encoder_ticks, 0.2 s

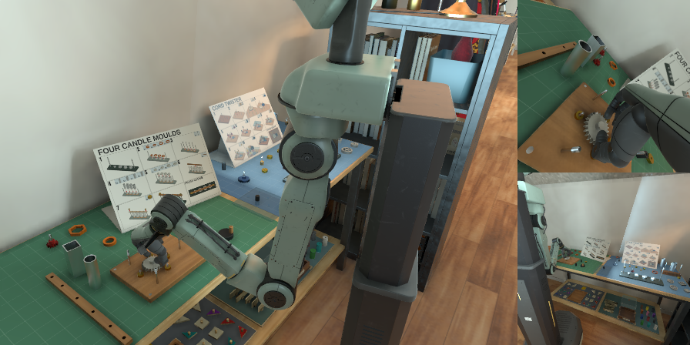R joints -10 1 129 -23 -99 13, 514 5 43, -7 -16 -99, 96 -28 -2, 15, tips 22 33 129, 23 81 130, 8 52 88, -13 49 78. Torso joints 631. Base. Camera -70 723 821, 30 -83 -47, -93 -35 3
1936,2058,3513,1792,923,2195,15,22,33,129,23,81,130,8,52,88,-13,49,78,631,0,0,2048

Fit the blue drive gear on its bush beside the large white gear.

1970,2077,3550,1807,881,2150,13,22,33,129,23,80,130,8,52,89,-13,49,79,631,0,0,2048
